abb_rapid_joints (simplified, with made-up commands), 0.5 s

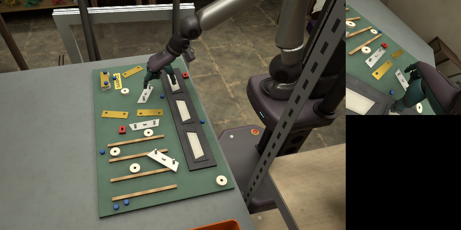R joints 42 12 36 109 -5 25 -5, 536 -50 91, 0 0 -100, 100 -1 0, 65, tips 15 -8 124, 15 100 125, 6 44 75, -10 40 66, -21 39 60. Torso joints 507. Base. Camera 655 669 737, -15 -65 -75, -97 23 1
MoveAbsJ [42.1,12.1,36.1,108.8,-4.8,24.8,-4.6], v10, fine, tool0;
g_MoveTo 65.3;
Set_thumb [15.2,-8.4,123.9];
Set_index [15.2,99.9,124.9];
Set_middle [5.8,43.7,74.8];
Set_ring [-9.9,40.0,66.5];
Set_little [-21.2,39.0,59.9];
Set_torso [507.5];
Set_base [0.0,0.0,0.0];

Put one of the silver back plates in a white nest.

MoveAbsJ [7.4,12.6,20.6,106.6,-39.3,33.8,56.5], v300, fine, tool0;
g_MoveTo 61.0;
Set_thumb [15.3,-5.1,124.1];
Set_index [15.2,98.1,125.4];
Set_middle [5.8,43.7,73.8];
Set_ring [-9.9,40.1,66.0];
Set_little [-21.0,39.0,59.8];
